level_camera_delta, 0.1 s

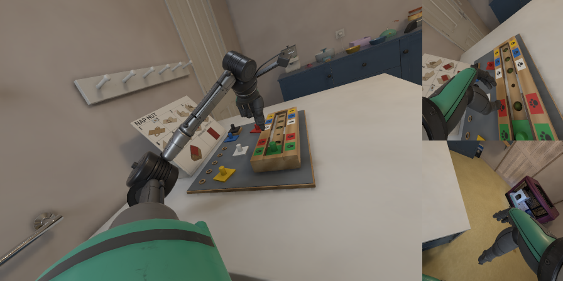R 287 33 -39, 0 100 0, 94 0 33, 96, tips 15 -12 123, 21 106 124, 4 106 125, -13 107 122, -28 104 102. L 97 186 554, -1 100 7, -14 6 -99, 36, tips 14 -21 124, 24 -73 126, 6 -72 125, -10 -40 64, -22 -40 58. Base. Head 72 11. Camera 291, -13 30 94, 92 38 0

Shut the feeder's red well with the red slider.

R500500500 L504500557504491499501t500500500m500499500r500500501l501500501 B500500500
